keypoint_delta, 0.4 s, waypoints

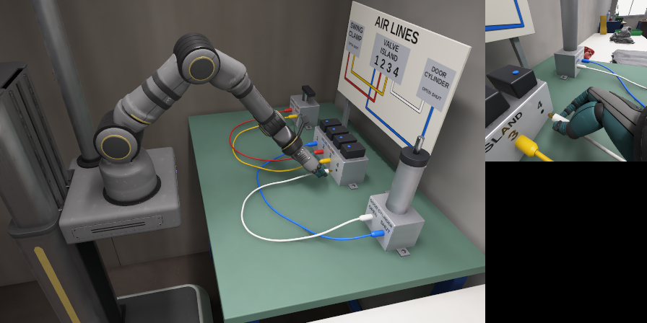R 239 612 816, 62 71 33, 30 18 -94, 4, tips 15 28 105, 13 50 105, 6 38 52. Base. Camera 655, 0 58 82, 100 0 0

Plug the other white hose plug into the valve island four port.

R514498501498502499496501508t499512496i502489496m500500500 B500500500
